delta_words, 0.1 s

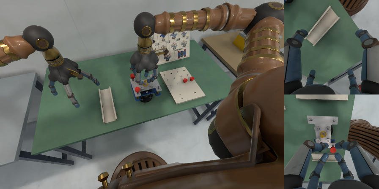R 11 502 443, 0 100 1, -44 1 -90, 37, tips 0 -28 178, 28 0 178, 0 28 179, -28 -1 178. L -353 521 390, 0 100 0, 30 0 -95, 195, tips 0 110 179, 110 0 179, 0 -110 179, -109 0 179. Camera 766, 0 83 55, 100 0 0

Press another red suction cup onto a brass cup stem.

R right 47 down 11 away 24 tipaway 0 open 1t500499500i502500500m500501500r499500500 L right 1 away 1 tipaway 0t500499500i499500500m500501500r500500500
